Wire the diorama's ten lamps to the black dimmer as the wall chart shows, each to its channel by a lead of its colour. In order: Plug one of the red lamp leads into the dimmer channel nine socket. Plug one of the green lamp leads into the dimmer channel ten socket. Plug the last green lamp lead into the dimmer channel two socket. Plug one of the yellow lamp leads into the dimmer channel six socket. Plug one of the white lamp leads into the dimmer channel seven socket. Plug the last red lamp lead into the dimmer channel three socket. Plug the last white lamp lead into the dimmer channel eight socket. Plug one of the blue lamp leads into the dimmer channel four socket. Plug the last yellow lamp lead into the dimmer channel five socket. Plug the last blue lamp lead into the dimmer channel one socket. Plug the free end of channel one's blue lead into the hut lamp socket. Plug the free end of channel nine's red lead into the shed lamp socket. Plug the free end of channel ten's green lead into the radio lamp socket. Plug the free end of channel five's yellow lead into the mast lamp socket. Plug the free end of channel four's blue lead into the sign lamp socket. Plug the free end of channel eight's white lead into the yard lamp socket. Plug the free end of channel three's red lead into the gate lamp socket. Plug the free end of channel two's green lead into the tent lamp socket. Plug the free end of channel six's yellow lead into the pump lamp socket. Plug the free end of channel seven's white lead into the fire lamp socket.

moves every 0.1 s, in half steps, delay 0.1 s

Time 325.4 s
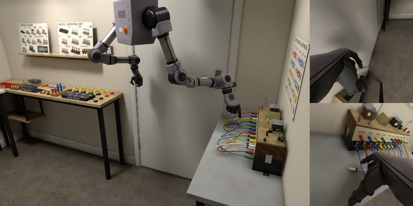C521 R623647579505598521535518408071t515488623i526605625m505543574r489540566l473538559e533583571 L455630689456587479423452459011t515472608i522436610m505456574r489460566l473462559e395559642

R509554504499502502500
R506556505
R500542504
R479524507
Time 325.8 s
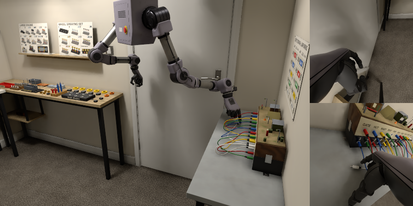C521 R624657580504598521534518408071t515488623i526605625m505543574r489540566l473538559e537582575 L456630689456588479423452459011t515472608i522436610m505456574r489460566l473462559e395559642

R457508514
R442502518
R439500519
R438500521
